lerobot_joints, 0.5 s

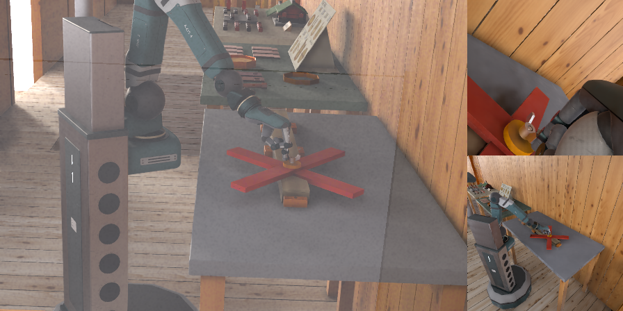R joints 68 -1 138 -13 0, 254 -437 897, 12 -30 -95, 36 -88 33, 0, tips 21 44 80, 17 51 126, 6 44 74. Torso joints 471. Base. Camera -757 -1937 1509, 47 82 -32, 87 -49 5
{"j1.pos": 67.8, "j2.pos": -0.6, "j3.pos": 137.6, "j4.pos": -13.0, "j5.pos": 0.1, "grip.pos": 0, "thumb_x.pos": 21.2, "thumb_y.pos": 43.8, "thumb_z.pos": 80.4, "index_x.pos": 16.6, "index_y.pos": 51.4, "index_z.pos": 125.6, "middle_x.pos": 5.9, "middle_y.pos": 43.7, "middle_z.pos": 74.5, "t1.pos": 471.4, "forward.pos": 0.0, "left.pos": 0.0, "turn_left.pos": 0.0}

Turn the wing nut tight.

{"j1.pos": 63.7, "j2.pos": 2.1, "j3.pos": 134.6, "j4.pos": -12.8, "j5.pos": 0.3, "grip.pos": 0, "thumb_x.pos": 21.5, "thumb_y.pos": 44.0, "thumb_z.pos": 81.2, "index_x.pos": 16.9, "index_y.pos": 48.8, "index_z.pos": 125.1, "middle_x.pos": 5.8, "middle_y.pos": 43.5, "middle_z.pos": 74.5, "t1.pos": 471.4, "forward.pos": 0.0, "left.pos": 0.0, "turn_left.pos": 0.0}
